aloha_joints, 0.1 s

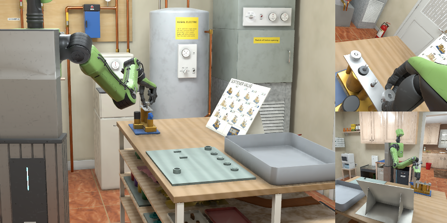R joints 33 29 87 -95 42, 586 -433 978, -1 0 -100, 60 -80 -1, 22, tips 15 27 125, 24 64 125, 6 64 125, -10 42 59. Torso joints 743. Base. Camera -1959 -490 1401, 98 -2 -18, -2 -100 0
[0.577, 0.510, 1.513, -1.659, 0.740, 0.23, 0.015, 0.027, 0.125, 0.024, 0.064, 0.125, 0.006, 0.064, 0.125, -0.010, 0.042, 0.059, 0.743, 0.000, 0.000, 0.000]

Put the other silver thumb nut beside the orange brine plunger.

[0.584, 0.515, 1.500, -1.660, 0.752, 0.07, 0.016, 0.035, 0.123, 0.023, 0.059, 0.124, 0.006, 0.062, 0.125, -0.010, 0.041, 0.060, 0.743, 0.000, 0.000, 0.000]
